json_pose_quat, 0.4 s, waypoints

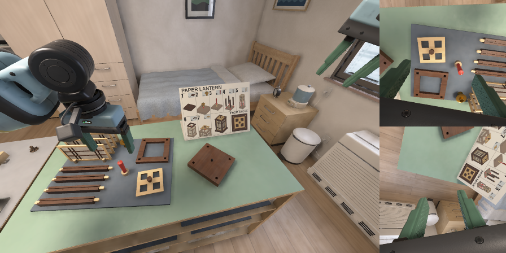R 441 -326 494, 34 -1 -94, 66 71 23, 44. L 395 201 321, 0 1 -100, 8 100 1, 93. Base. Camera 147 -2 607, 75 -2 -66, -2 -100 0
{"right": {"position": [0.441, -0.326, 0.494], "rotation": [0.159, 0.375, 0.911, 0.061], "gripper": 0.044}, "left": {"position": [0.395, 0.201, 0.321], "rotation": [0.002, 0.038, 0.999, 0.005], "gripper": 0.093}, "base": [0.000, 0.000, 0.000]}

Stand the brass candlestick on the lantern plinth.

{"left": {"position": [0.460, 0.227, 0.273], "rotation": [0.011, 0.265, 0.963, 0.051], "gripper": 0.048}}
